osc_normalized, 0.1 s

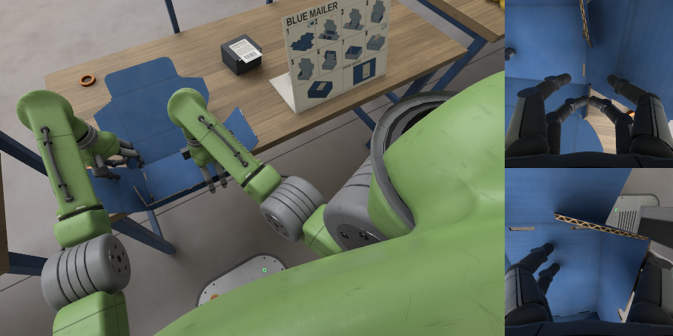R 434 -76 825, -14 2 -99, -99 0 14, 104, tips 19 -60 147, 18 60 147, -18 60 147, -18 -57 147. L 539 128 877, 0 -14 -99, 3 99 -14, 53, tips 19 34 147, 18 -34 147, -18 -9 143, -18 7 142. Base. Camera 86 -30 1485, 40 -22 -89, -48 -88 0

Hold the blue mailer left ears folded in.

[0.000, 0.000, 0.000, 0.000, 0.000, 0.000, -0.65, 0.000, -0.008, 0.000, 0.000, 0.000, 0.000, 0.000, 0.000, 0.000, 0.000, -0.010, 0.000, 0.000, 0.000, 0.000, 0.000, 0.000, 0.000, 0.16, 0.000, 0.000, 0.000, 0.000, 0.000, 0.000, 0.000, 0.000, 0.000, 0.000, 0.000, 0.000, 0.000, 0.000, 0.000]
